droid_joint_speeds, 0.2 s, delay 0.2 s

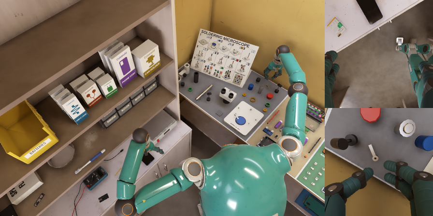R joints 107 61 -94 32 -70 88 102, 632 -470 98, 0 1 -100, 34 94 1, 16, tips 0 -17 145, 12 16 147, -12 16 147. L joints 125 138 -81 138 -63 104 -62, 223 421 205, 0 0 -100, 0 -100 0, 126, tips 0 75 145, 12 -74 147, -12 -74 147. Torso joints 430. Base. Camera -253 332 1350, 55 -3 -84, -19 -98 -9

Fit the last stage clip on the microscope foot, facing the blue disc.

[-0.13, -0.18, 0.03, -0.32, 0.04, -0.03, -0.15, 0.87, 0.000, 0.000, 0.000, 0.000, 0.000, 0.000, 0.000, 0.000, 0.000, 0.00, -0.01, -0.01, -0.01, -0.01, -0.01, 0.00, 0.00, 0.000, 0.000, 0.000, 0.000, 0.000, 0.000, 0.000, 0.000, 0.000, 0.000, 0.000, 0.000, 0.00]
